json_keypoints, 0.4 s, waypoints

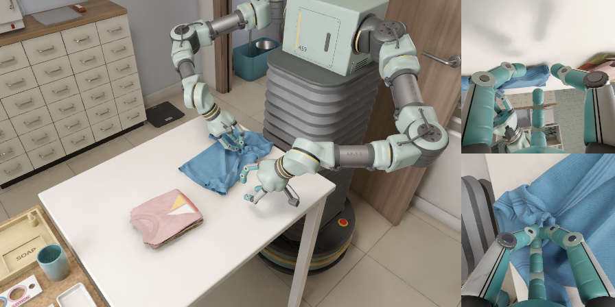R 413 -26 874, -40 41 -82, 57 -58 -58, 0, tips 0 -4 148, 3 6 146, -9 1 148. L 551 165 904, 17 -59 -79, 84 51 -20, 39, tips 0 28 147, 24 -14 147, -24 -14 147. Base. Camera 1070 662 1642, -51 -57 -65, -74 67 0
{"right": {"points": [461.6, -75.4, 972.6, 407.3, -20.5, 880.2, 418.8, -32.1, 868.7], "thumb": [0.0, -4.1, 147.9], "index": [3.5, 5.6, 145.7], "middle": [-8.9, 0.7, 148.0]}, "left": {"points": [529.9, 235.3, 999.4, 575.4, 180.2, 898.5, 525.7, 149.7, 910.3], "thumb": [0.0, 28.1, 146.7], "index": [24.2, -13.5, 146.8], "middle": [-23.8, -13.7, 147.0]}, "base": [0.0, 0.0, 0.000]}

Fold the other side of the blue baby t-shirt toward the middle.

{"right": {"points": [461.6, -75.6, 972.5, 395.9, -9.2, 891.6, 430.2, -43.8, 857.2], "thumb": [0.0, 24.3, 127.9], "index": [-25.5, -14.4, 119.6], "middle": [25.9, -15.2, 118.1]}, "left": {"points": [551.2, 220.4, 963.2, 600.9, 156.6, 869.6, 557.3, 120.9, 890.0], "index": [24.7, -13.5, 146.8], "middle": [-23.7, -14.4, 146.9]}, "base": [0.2, 0.0, 0.000]}
